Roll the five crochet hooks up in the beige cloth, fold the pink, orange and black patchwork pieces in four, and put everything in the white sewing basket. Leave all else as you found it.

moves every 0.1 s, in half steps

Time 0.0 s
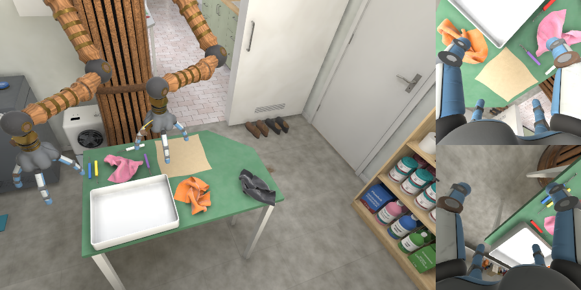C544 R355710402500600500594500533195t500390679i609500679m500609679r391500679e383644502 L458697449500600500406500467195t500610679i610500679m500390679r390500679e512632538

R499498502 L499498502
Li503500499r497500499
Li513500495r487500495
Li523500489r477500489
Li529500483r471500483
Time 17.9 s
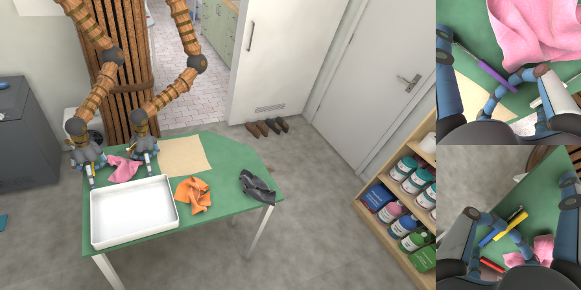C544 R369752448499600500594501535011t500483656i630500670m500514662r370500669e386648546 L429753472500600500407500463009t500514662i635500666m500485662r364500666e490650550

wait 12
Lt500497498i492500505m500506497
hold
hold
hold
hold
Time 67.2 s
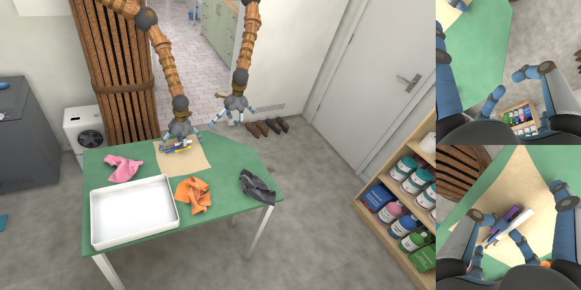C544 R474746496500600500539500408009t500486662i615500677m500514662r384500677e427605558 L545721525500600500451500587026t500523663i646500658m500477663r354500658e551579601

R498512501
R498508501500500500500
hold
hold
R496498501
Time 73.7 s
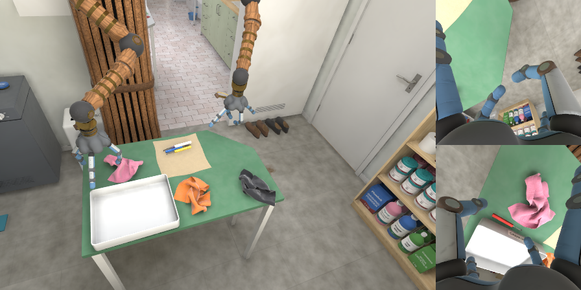C544 R388720434500600500599500515123t500428678i646500658m500571679r354500657e413628532 L545721525500600500451500587026t500523663i646500658m500477663r354500658e551579601

R435502451499474498500e462534450
R442506454500478500500e464528450
R457516456498484501500
R474524457498490499500
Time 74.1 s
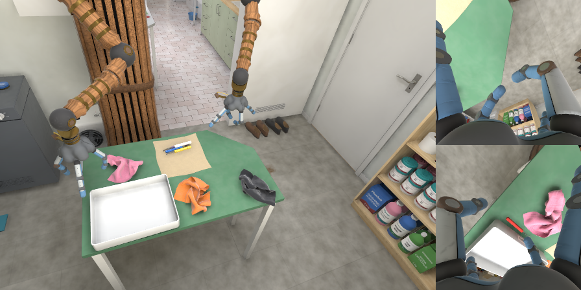C544 R376722423500600501595500532123t500428678i646500658m500571679r354500657e405634521 L545721525500600500451500587026t500523663i646500658m500477663r354500658e551579601

R485530460
R493534465
R495534472
R495534481e489502476
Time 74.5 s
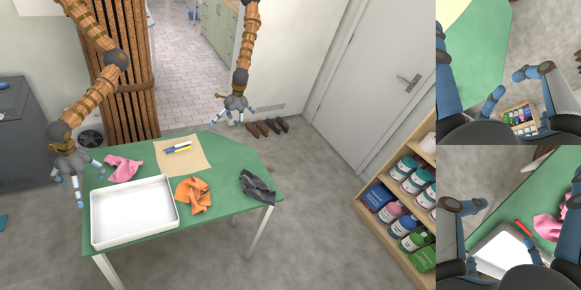C544 R374728416500600501594500534123t500428678i646500658m500571679r354500657e400636513 L545721525500600500451500587026t500523663i646500658m500477663r354500658e551579601

R497532488e493502483
R497532497e492504492
R497530503
R499526502
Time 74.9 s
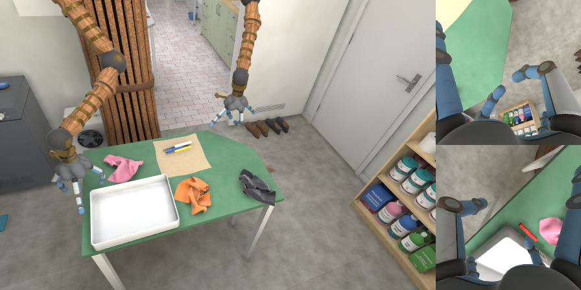C544 R374737413500600500594500533123t500428678i646500658m500571679r354500657e398637510 L545721525500600500451500587026t500523663i646500658m500477663r354500658e551579601

R498520501
R498512501
hold
R497500503
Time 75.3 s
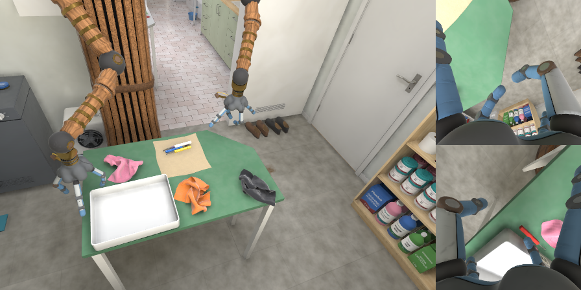C544 R374740413500600500594500533123t500428678i646500658m500571679r354500657e397638510 L545721525500600500451500587026t500523663i646500658m500477663r354500658e551579601

hold
hold
R498502501
R498508501
